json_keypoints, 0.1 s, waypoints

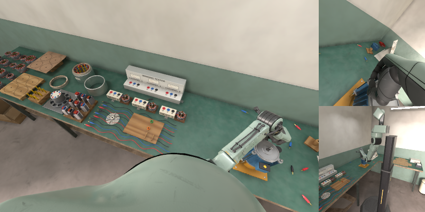R 586 -433 181, 1 -4 -100, 29 -96 5, 0, tips 21 44 129, 25 67 131, 8 54 76, -14 52 68. Base. Head 19 54. Camera 99 24 923, 55 19 -81, 33 -94 0
{"arm": {"points": [584.3, -428.2, 300.4, 583.2, -423.8, 180.1, 589.0, -442.9, 181.0], "thumb": [20.6, 43.5, 129.1], "index": [24.6, 66.7, 130.8], "middle": [8.2, 53.9, 76.3], "ring": [-14.2, 52.0, 67.8]}, "base": [0.0, 0.0, 0.000], "head": [0.336, 0.950]}

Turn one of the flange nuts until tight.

{"arm": {"points": [585.0, -429.0, 299.3, 584.8, -424.3, 179.0, 587.4, -444.1, 179.9], "thumb": [27.5, 73.3, 108.4], "index": [30.3, 41.5, 111.2], "middle": [8.2, 53.9, 76.2], "ring": [-14.2, 52.1, 67.8]}, "base": [-0.3, 0.0, 0.000], "head": [0.333, 0.950]}
